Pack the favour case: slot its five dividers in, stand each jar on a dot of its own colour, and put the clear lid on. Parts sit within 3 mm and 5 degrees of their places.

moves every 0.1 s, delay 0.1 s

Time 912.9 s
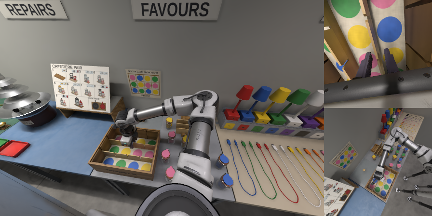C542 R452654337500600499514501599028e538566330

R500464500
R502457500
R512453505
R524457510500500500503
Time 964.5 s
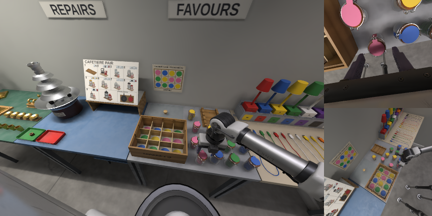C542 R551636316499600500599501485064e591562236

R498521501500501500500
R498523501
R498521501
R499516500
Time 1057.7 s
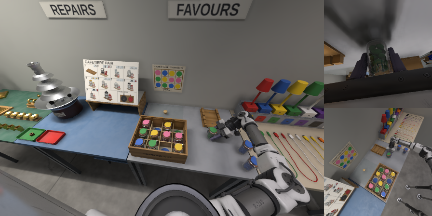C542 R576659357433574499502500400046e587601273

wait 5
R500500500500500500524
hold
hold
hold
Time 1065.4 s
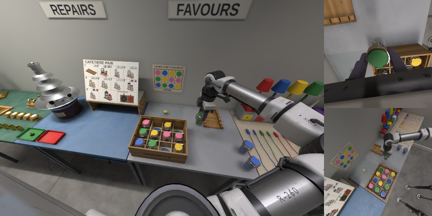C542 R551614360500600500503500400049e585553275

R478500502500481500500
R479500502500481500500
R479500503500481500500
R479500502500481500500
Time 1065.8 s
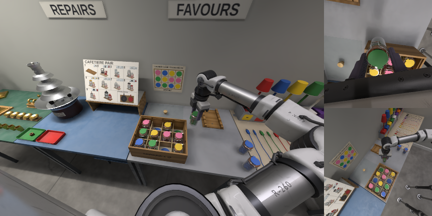C542 R543614361500600501529500404049e584554280

R478500502500481500500
R477500502500481500500
R474502503499483500500
R471504503499485500500
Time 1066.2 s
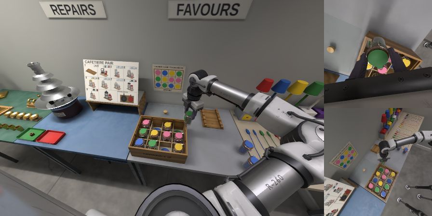C542 R533615362500600500553500415049e582555285

R472505503500490500500
R477505502
R487503501500499500500
hold
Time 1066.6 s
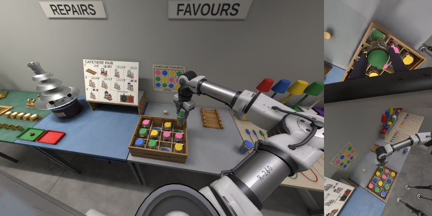C542 R524617363500600500560500420049e579555290

R499500500
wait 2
R500510501
R501522501500500501500
R501534501
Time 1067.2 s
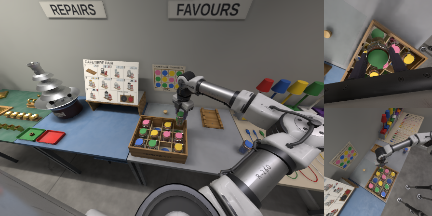C542 R524619363500600500560500420049e579557291

R501540501e504523503
R500542500
R500540500
R500532500
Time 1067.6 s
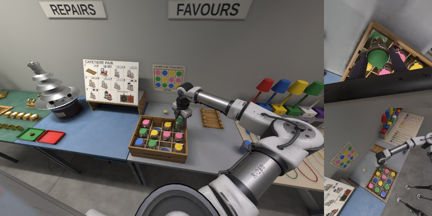C542 R524635363499600500560500420049e581566292

R500524500
R500516500
R500510500500500500510
R500505500500500500505
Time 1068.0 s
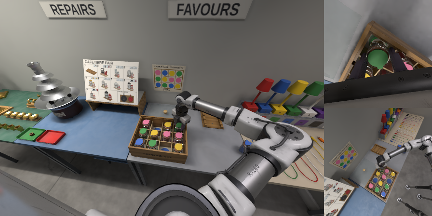C542 R524644363500600500560500420049e581570293

R500502500
hold
hold
hold
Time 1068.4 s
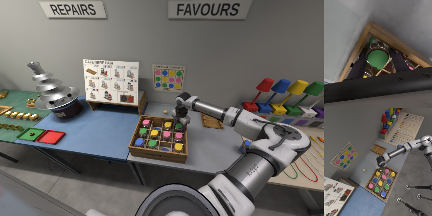C542 R524645363500600500560500420054e581570293

hold
hold
R500489500
R500477500
R502464499
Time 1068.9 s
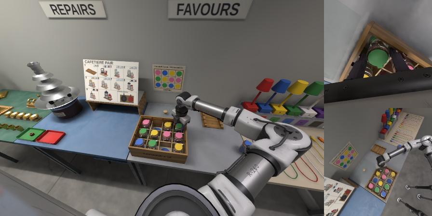C542 R524641363499600500560500420054e581568293

R508460495500499500500
R522467487500496500500
R537480478500492500503
R546493472500491500500
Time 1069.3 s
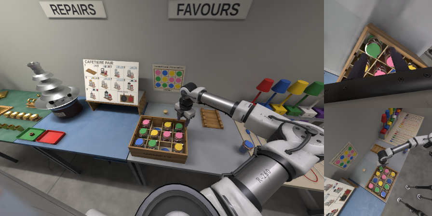C542 R532628358499600500565501424054e584561284

R549500471500490500504e518505452
R549503471499490500500e515508454
R549503471499490500505
R549503471500490500500
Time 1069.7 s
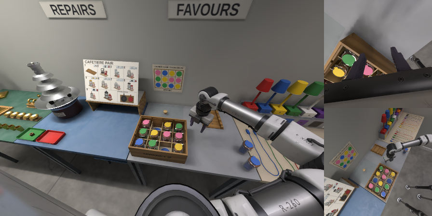C542 R552629347499600500574501433059e590564265

R549503471500490499500
R549503471500490499500
R549503471500490500500
R549503471500490500500
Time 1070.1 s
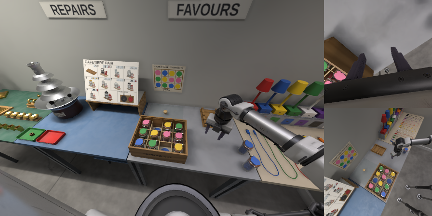C542 R571630335499600501583501444059e592565247

R549503471499490500504
R548502471499490499500
R548502471500490500505
R549502470500490500500
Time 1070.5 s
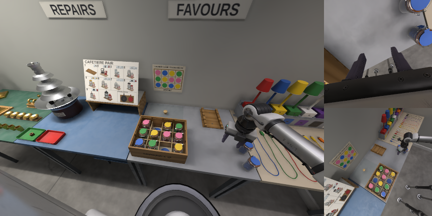C542 R591631324499600501590501456064e591567233

R548503471500490500500
R545506473500492499500e496508479
R540509477500494499500e497510484
R531510482
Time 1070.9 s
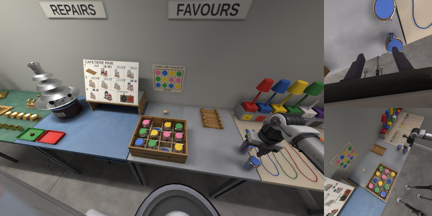C542 R609633313499600501594501467064e589570224

R522509487
R512506493
hold
hold
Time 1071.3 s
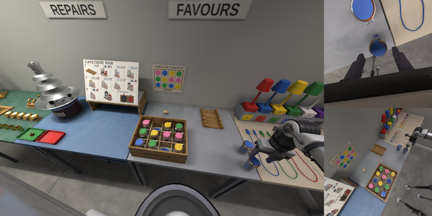C542 R615636310500600501595501468064e589572222

hold
R499507500500499500500
R499514500
R499521499499499501500
R499522500
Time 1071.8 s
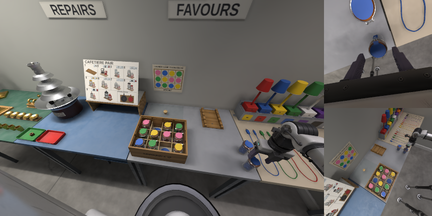C542 R615639310500600501595501468064e589574223

R499521500
R499516500
R500509500
hold
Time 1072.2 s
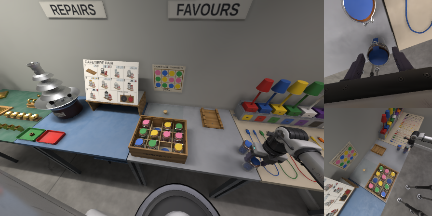C542 R614647309499600500595501469064e590577223

hold
R500500500500500500475
hold
hold
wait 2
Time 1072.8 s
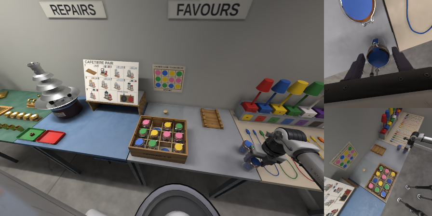C542 R615647309499600500595501469049e590577223

hold
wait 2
R500490500
R500478500
R500464500
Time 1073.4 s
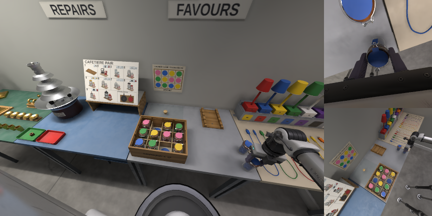C542 R615645309499600500595501469049e589575223

R499455500
R497448502
R492446504500501500500
R480453510500503500500
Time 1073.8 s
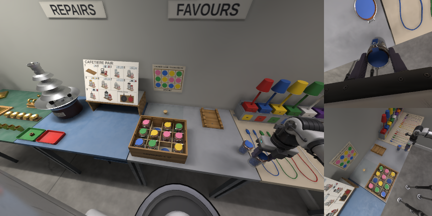C542 R614627310499600500595501469049e588565223

R466464516500504500500
R455480522500506500500
R450492523500507500500e502492515
R449499524500508501500e504497520
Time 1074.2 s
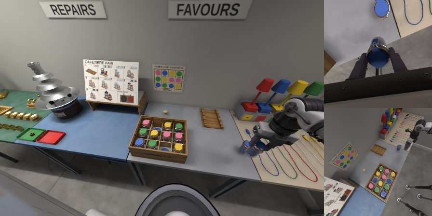C542 R600614317500600500593500462049e588558227

R448501524500508501500
R448500525500508500500
R448500524500507500500
R448500524500507500500
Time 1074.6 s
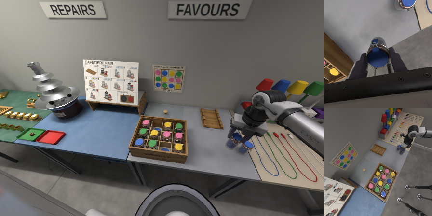C542 R579614326500600500588500452049e589556238

R448501524500508500500
R448500525500508500500
R448500524500508501500
R448500524501507501500
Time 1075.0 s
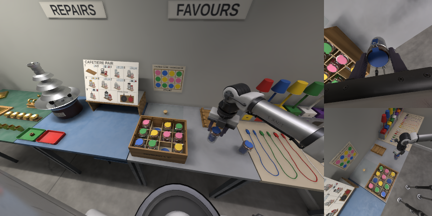C542 R558615336500600499582500443049e589552253

R448500524501507500500
R448499524500508500500
R448499525500508500500e490503549
R448499525500508500500e489513552
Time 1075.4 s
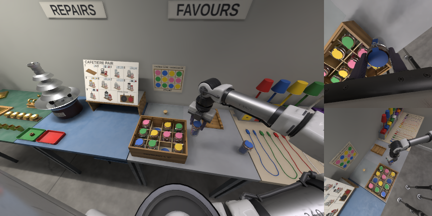C542 R537615345499600499576500435049e585549271

R448500524500507500500e486511550
R448500524500508500500e479499548
R448500524501508500500
R448500524501508501500
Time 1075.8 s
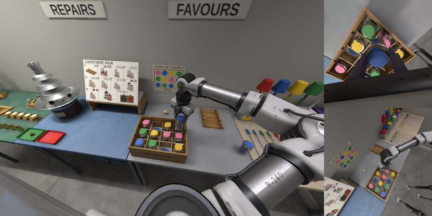C542 R516614355500600499568499427049e577550291

R448500524500507501500
R452501523500506500500
R457503520500504500500
R466505516
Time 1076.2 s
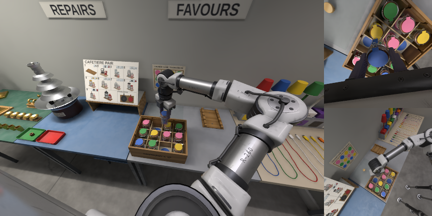C542 R496615364500600499561499421049e564549307

R476505512501501500500
R487503506501501500500
R495501502
hold
